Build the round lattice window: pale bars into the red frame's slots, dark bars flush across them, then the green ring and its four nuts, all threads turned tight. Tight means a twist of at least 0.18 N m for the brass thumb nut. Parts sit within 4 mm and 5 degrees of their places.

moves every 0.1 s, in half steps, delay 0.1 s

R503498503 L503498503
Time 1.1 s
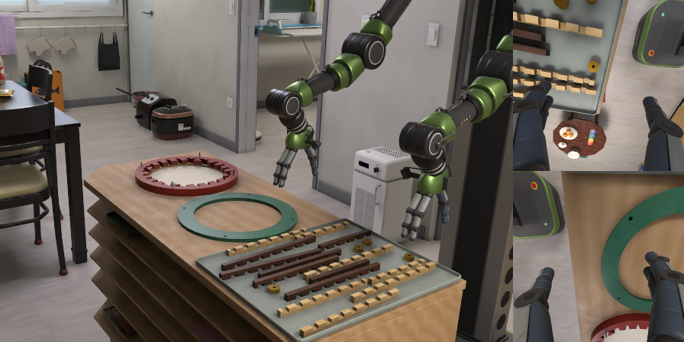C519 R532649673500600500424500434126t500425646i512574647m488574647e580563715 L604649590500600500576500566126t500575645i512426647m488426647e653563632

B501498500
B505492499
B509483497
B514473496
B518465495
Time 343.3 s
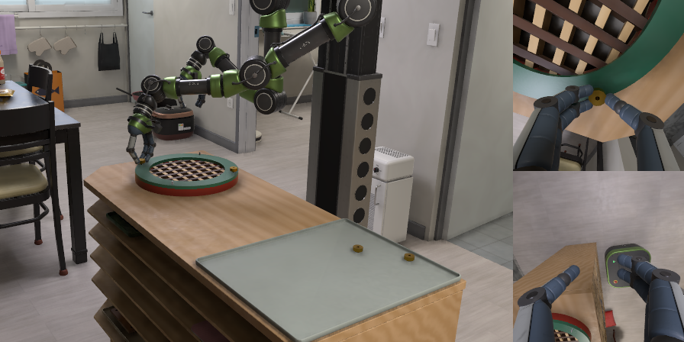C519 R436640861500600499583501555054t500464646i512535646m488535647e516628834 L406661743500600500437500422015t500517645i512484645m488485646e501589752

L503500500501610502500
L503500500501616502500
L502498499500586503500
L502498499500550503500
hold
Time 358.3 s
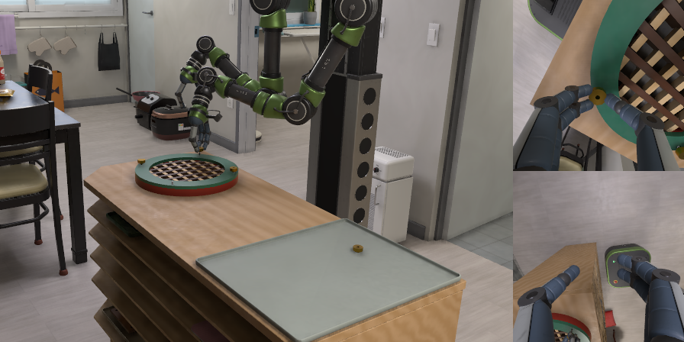C519 R436640861500600500583501555054t500464646i512535646m488535647e516628834 L452659774501600504460504408015t500517645i512483646m488486645e539618760

L503508500
L503510500t500489496i500513495m500504499
L504512499
L504512499
L504510499
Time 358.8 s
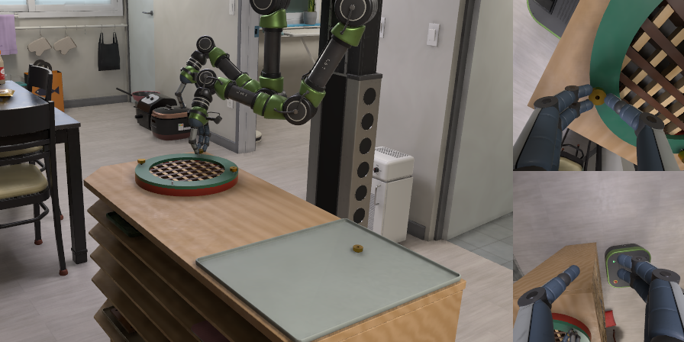C519 R436640861500600499583501555054t500464646i512535646m488535647e516628834 L452661775501600504460504408015t500517645i512483646m488486645e539618760

L503508497
L504498499
hold
hold
hold
hold
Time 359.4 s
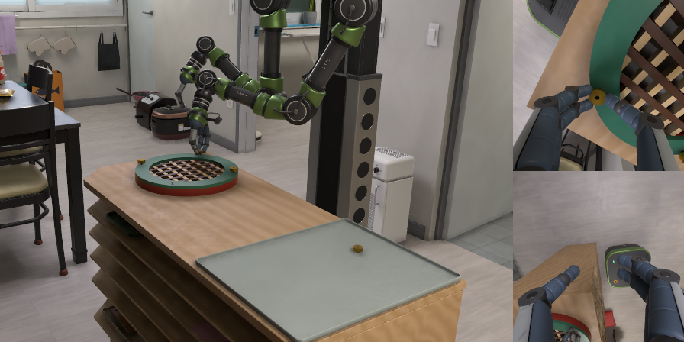C519 R436640861500600500583500555054t500464646i512535646m488535647e516628834 L452661775501600504460504408015t500517645i512483646m488486645e539618760

hold
L503500500496542501500
L503500500493584504500
L504500502494618505500
L504500502495632504500
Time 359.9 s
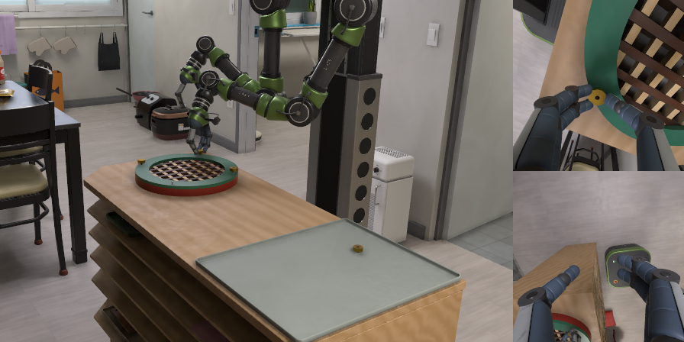C519 R436640861500600499583501555054t500464646i512535646m488535647e516628834 L452661775501600501432502427015t500517645i512483646m488486645e544621758

L506500501498636504500
L504500499500632503500
L504500499500596503500
L502500499500556503500
hold
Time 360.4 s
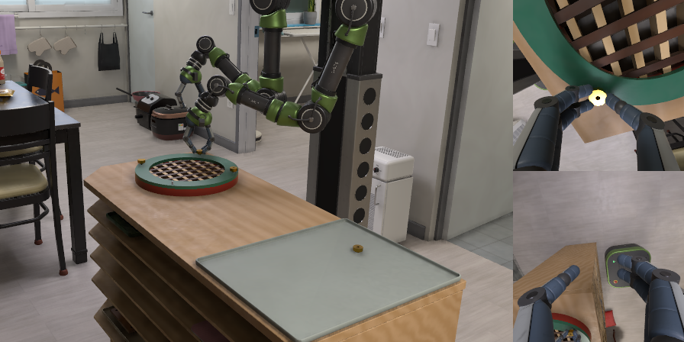C519 R436640861500600499583501555054t500464646i512535646m488535647e516628834 L452661775501600500400501494015t500517645i512484646m488487645e551624754

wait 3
L503498497t500495498i500506498m500502499
Lt500501500i500501500m500501500
Lt500502500i500499500m500499500
Lt500502500i500497500m500497500
Lt500503500i500496500m500496500
L502494499
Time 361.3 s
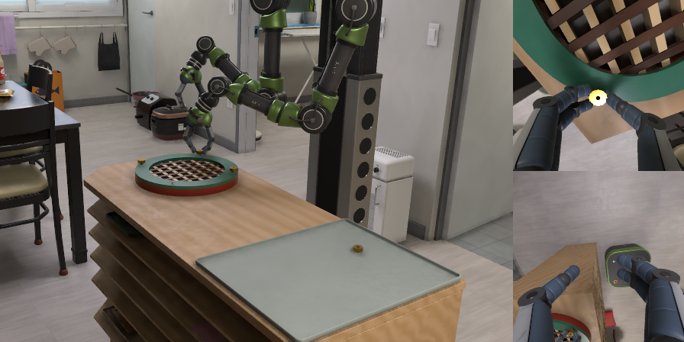C519 R436640861500600499583501555054t500464646i512535646m488535647e516628834 L452661775500600500400500498020t500520645i512482646m488485645e551624754

L503476500i500498500m500497500
L504456499501498502500m500499500
L508454491500490500500m500498500
L518462478500476500500t500501500i500499500m500497501
L534476454500454500500
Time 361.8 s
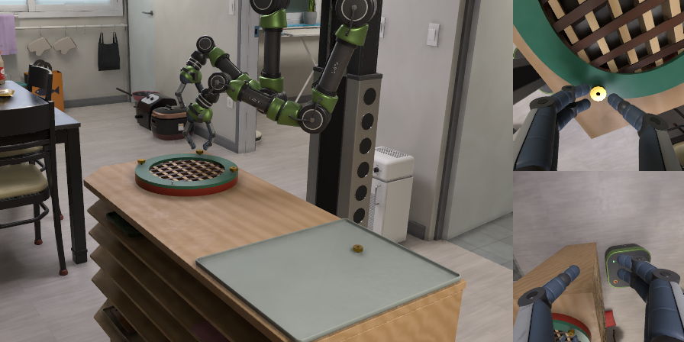C519 R436640861500600499583501555054t500464646i512535646m488535647e516628834 L453656774500600500400500495025t500522645i512479646m488481645e551624754

L549486431500432500500t500501500m500497501
L561492413500412500500
L568494403500402500500i500499500
L571496400498396501500t500501500
L571496397500394503500
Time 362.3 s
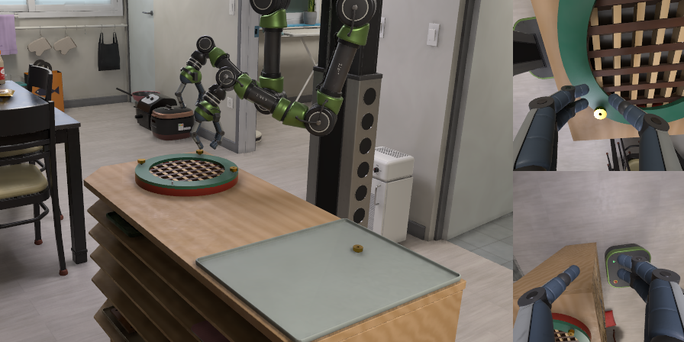C519 R436640861500600499583501555054t500464646i512535646m488535647e516628834 L462653759500600501415500447028t500523645i512478646m488478646e558626751

L571494397499394506500
L572492396500396510500
L574490398501396517500
L575488399502398524500
L572486402503400532500
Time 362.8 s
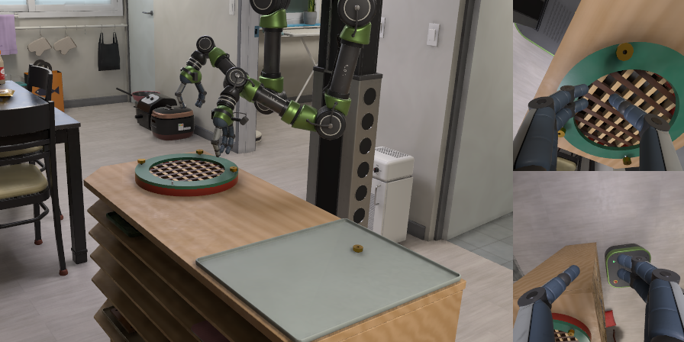C519 R436640861500600499583501555054t500464646i512535646m488535647e516628834 L476652739493600500472498404029t500524645i512477646m488478646e567627747

L572484405503402539500
L570486406504404543500
L571486407504406546500
L571488407505408547500
L571490407505408547500
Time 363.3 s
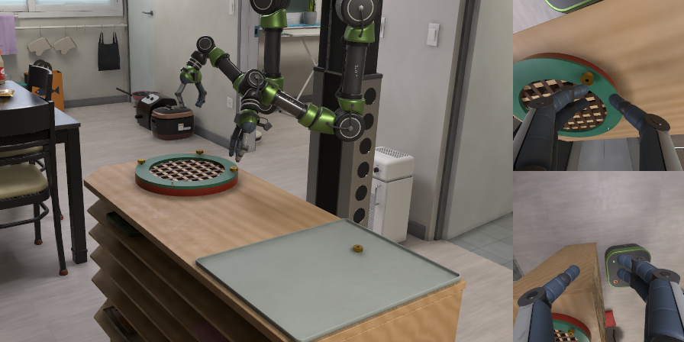C519 R436640861500600500583501555054t500464646i512535646m488535647e516628834 L489649720468594491538504408029t500524645i512477646m488478646e582628747

L572494405508406548500
L570496403510406546500
L572498402513406547500
L573498400514406545500
L575502399516406544500
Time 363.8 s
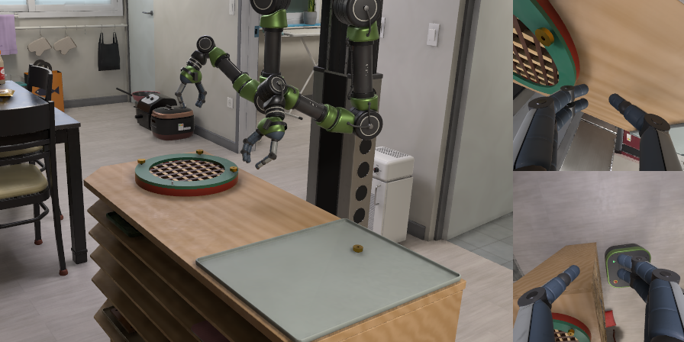C519 R436640861500600500583501555054t500464646i512535646m488535647e516628834 L502648700451582470581530449029t500524645i512477646m488478646e593626752

L574502398517406546500
L572504396518406544500
L574502395520408546500
L576502394521408547500
L574500392519410549500
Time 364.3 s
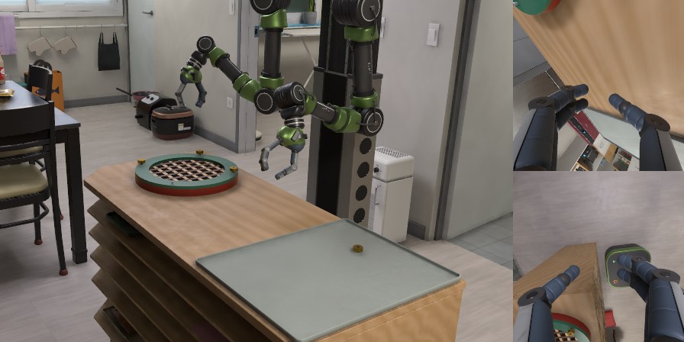C519 R436640861500600500583501555054t500464646i512535646m488535647e516628834 L518649676454571447577562515029t500524645i512477646m488478646e590626758

L574500392521410550500
L574500392522412552500
L576500391523412553500
L576500391523412553500
L576498391526414554500
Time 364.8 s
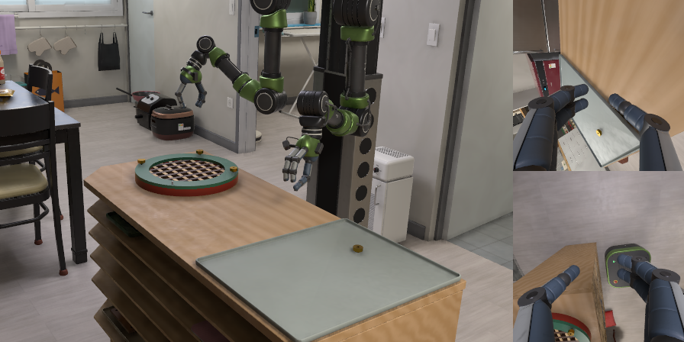C519 R436640861500600500583501555054t500464646i512535646m488535647e516628834 L533649654467566433527575561029t500524645i512477646m488478646e581627754

L574498392530414553500
L574496392533416553500
L573496393536416550500
L571496395541416547500
L569496399546416543500
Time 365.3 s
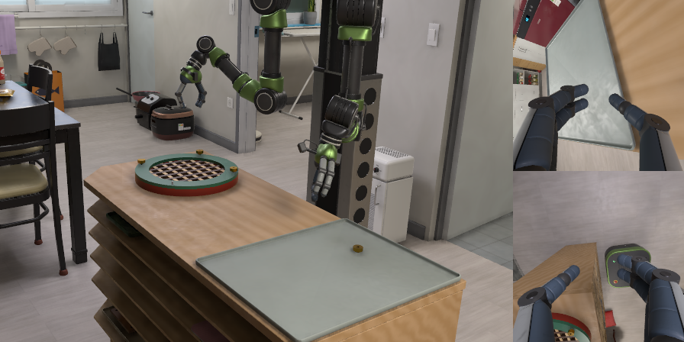C519 R436640861500600500583501555054t500464646i512535646m488535647e516628834 L547649632482573434461556573029t500524645i512477646m488478646e576627736

L566498401552418538500
L563498407557420531500
L557500412566422523500
L552504418571426517500
L549516424573430510500
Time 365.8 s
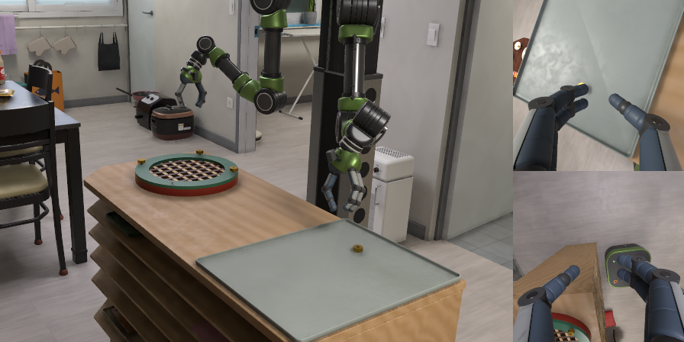C519 R436640861500600500583501555054t500464646i512535646m488535647e516628834 L559650613495593463417517553029t500524645i512477646m488478646e577619708

L545528432569436505500
L535544448555450501500
L524554467540464501500
L514546483523478499500
L506528495
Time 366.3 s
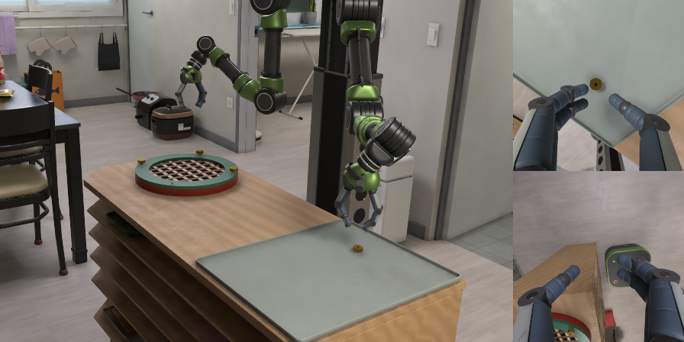C519 R436640861500600500583501555054t500464646i512535646m488535647e516628834 L566657604500600497404500526029t500524645i512477646m488478646e580606686

L503512500
hold
L500502503
hold
hold
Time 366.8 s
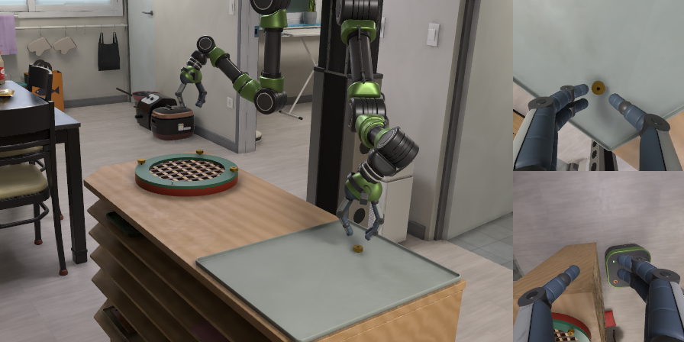C519 R436640861500600500583501555054t500464646i512535646m488535647e516628834 L566660603500600500403500523029t500524645i512477646m488478646e580605685

hold
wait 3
L498496504
hold
hold
hold
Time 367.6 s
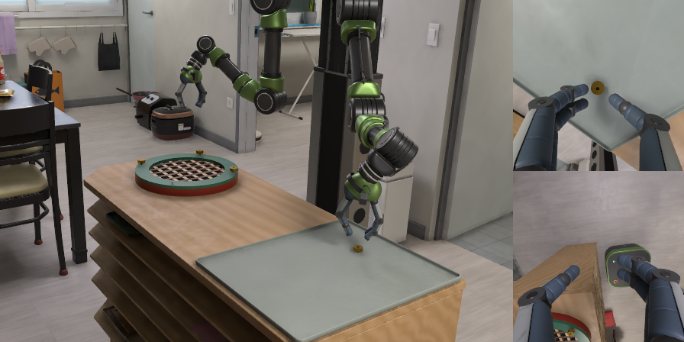C519 R436640861500600500583501555054t500464646i512535646m488535647e516628834 L566660603500600500403500523029t500524645i512477646m488478646e580605686

L501498504
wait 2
L501518504
L499536506
L499546506
L500542503
L500532503
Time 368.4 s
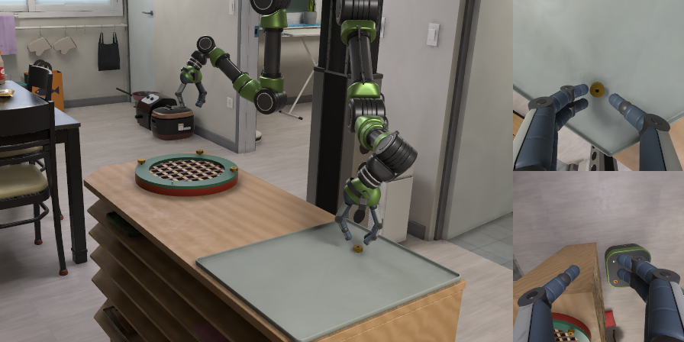C519 R436640861500600500583501555054t500464646i512535646m488535647e516628834 L566666604500600500403500523029t500524645i512477646m488478646e580606686

L501522502
hold
hold
hold
hold
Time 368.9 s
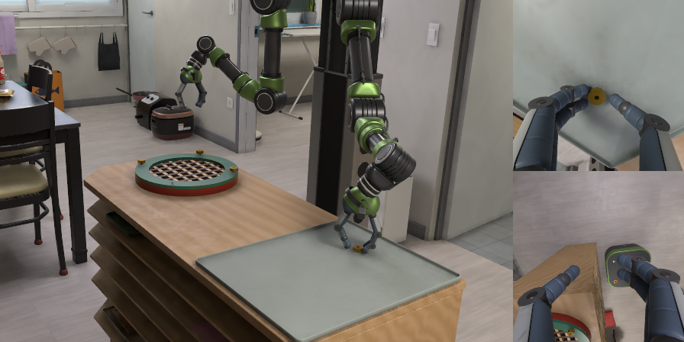C519 R436640861500600500583501555054t500464646i512535646m488535647e516628834 L566669604500600500403500523029t500524645i512477646m488478646e580606686

L500480503
L500462503
L500446503
L500442503
L500456503
hold
